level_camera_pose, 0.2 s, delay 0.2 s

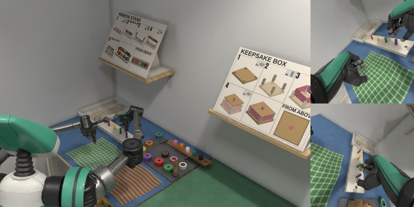R -167 1049 1660, -9 99 13, -43 -15 89, 26, tips 15 26 124, 21 67 125, 4 68 125, -13 68 121, -28 70 109. L -322 1048 1547, 12 98 13, 30 9 -95, 26, tips 15 -26 125, 21 -67 125, 4 -67 126, -13 -68 122, -27 -70 109. Base. Camera 1165, 0 47 88, 100 -1 0
R458762665491599513457485589026t500500500i500500500m500500500r500500500l500500500 L419762637512598513530509405026t500500500i500500500m500500500r500500500l500500500 B500500500

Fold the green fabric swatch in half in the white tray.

R458763666491599512457485589027m500501500l500499500 L420762637512598513530509405026i500499501m500499500l500501501 B469497498
